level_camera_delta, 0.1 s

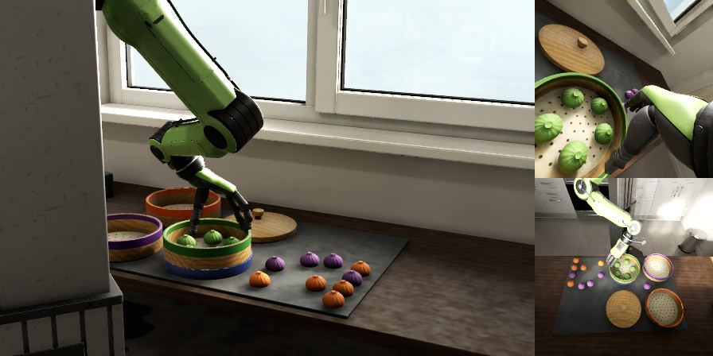R -103 555 1545, 6 98 -20, 93 2 37, 96, tips 15 -12 123, 21 106 124, 4 106 125, -12 106 122. Camera 668, 0 28 96, 100 -1 0

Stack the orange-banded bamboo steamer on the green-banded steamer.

R499483505501495498500t500500500i500500500m500500500r500500500
